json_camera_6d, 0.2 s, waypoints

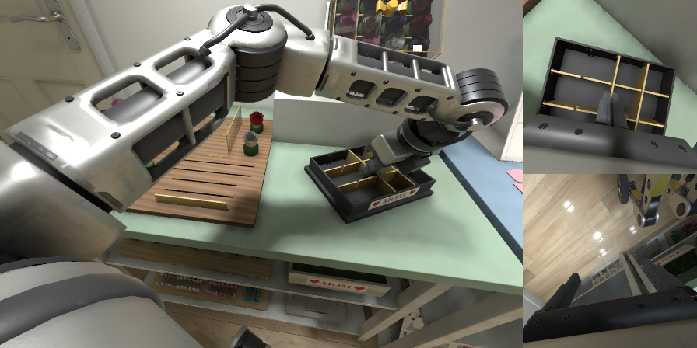R 401 269 81, 0 74 68, -85 -36 39, 110. L 237 -10 462, -14 40 90, 94 -23 25, 2. Base. Head 32 42. Camera 346, 0 -74 -68
{"right": {"position": [0.401, 0.269, 0.081], "rotation": [-0.532, 0.571, -0.625, -0.847, -0.360, 0.392], "gripper": 0.110}, "left": {"position": [0.237, -0.010, 0.462], "rotation": [-0.310, -0.886, 0.344, 0.940, -0.231, 0.252], "gripper": 0.002}, "base": [0.000, 0.000, 0.000], "head": [0.561, 0.741]}

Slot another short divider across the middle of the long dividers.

{"right": {"position": [0.401, 0.269, 0.081], "rotation": [-0.532, 0.572, -0.625, -0.847, -0.359, 0.392], "gripper": 0.110}, "left": {"position": [0.237, -0.010, 0.462], "rotation": [-0.310, -0.886, 0.346, 0.940, -0.231, 0.252], "gripper": 0.019}, "base": [0.000, 0.000, 0.000], "head": [0.561, 0.741]}
